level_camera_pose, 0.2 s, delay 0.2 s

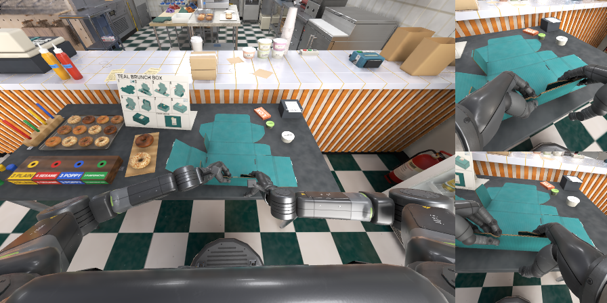R 88 598 292, -48 86 16, 32 0 95, 71, tips 15 4 124, 21 90 126, 4 90 126, -12 91 122, -28 92 108. L 3 591 321, 57 81 -10, -12 -4 -99, 0, tips 17 -38 122, 21 -50 124, 5 -50 124, -12 -50 121, -27 -49 109. Base. Head -1 51. Camera 655, 0 78 62, 100 0 0
R522650323452586516532500595071t500500500i500500500m500500500r500500500l500500500 L501648330557581490488496401000t500500500i500500500m500500500r500500500l500500500 B500500500 E500500

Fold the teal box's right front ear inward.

R536632336455586521558511581070i500499500m500499500r500498500l501499500 L501651330556582489488495401000t503466482i498517491m500508496r500504499 E501500
